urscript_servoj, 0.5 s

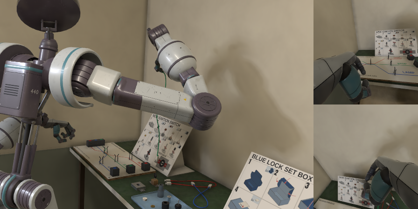R joints 64 67 -12 134 68 -101 95, 547 -314 1367, 31 46 -83, 80 -60 -4, 0, tips 24 44 134, 27 72 136, 9 56 78. L joints -5 19 14 132 54 -68 3, 462 222 921, 10 -50 -86, -97 14 -19, 9, tips 24 -37 133, 26 -80 135, 8 -54 93. Torso joints 541. Base. Camera -974 -981 1481, 90 41 -17, 42 -90 6
servoj([1.1209, 1.1628, -0.2121, 2.3467, 1.1953, -1.7662, 1.6572]) # right
rq_move(255) # right
set_thumb([0.024, 0.044, 0.134]) # right
set_index([0.027, 0.072, 0.136]) # right
set_middle([0.009, 0.056, 0.078]) # right
servoj([-0.0862, 0.3285, 0.2467, 2.3093, 0.9339, -1.1944, 0.0587]) # left
rq_move(235) # left
set_thumb([0.024, -0.037, 0.133]) # left
set_index([0.026, -0.080, 0.135]) # left
set_middle([0.008, -0.054, 0.093]) # left
set_torso([0.541])
set_base([0.000, 0.000, 0.0000])

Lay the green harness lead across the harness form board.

servoj([1.4972, 0.9915, -0.6426, 2.3425, 1.2069, -1.8358, 1.9824]) # right
set_thumb([0.026, 0.056, 0.128]) # right
set_index([0.029, 0.060, 0.129]) # right
servoj([-0.0838, 0.3289, 0.2486, 2.3135, 0.9358, -1.1947, 0.0604]) # left
set_index([0.026, -0.079, 0.135]) # left
set_torso([0.540])
set_base([0.000, 0.000, 0.0002])
